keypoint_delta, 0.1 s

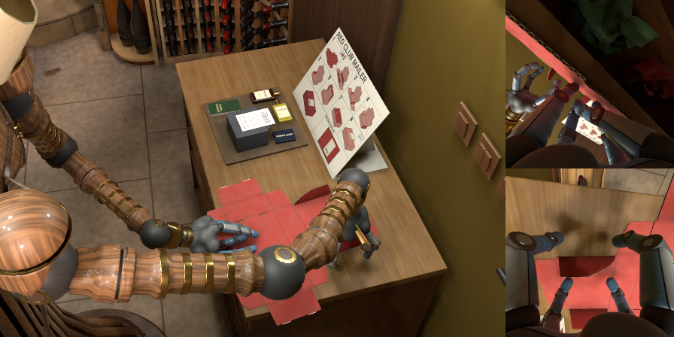R 249 1488 958, 0 100 0, -91 0 41, 122, tips 0 -76 179, 68 0 179, 0 65 179, -66 0 179. L -33 1519 987, 84 49 23, -47 87 -12, 0, tips 0 -26 162, 31 -13 189, -1 -37 191, -32 -12 189. Base. Camera 2329, 0 77 64, 100 0 0

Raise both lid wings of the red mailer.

R500500499496500503507501498t500503500i495500500m500495500r505500500 L502507502498502499499502499t500498498i501507501m500502499r501509501 B500500500
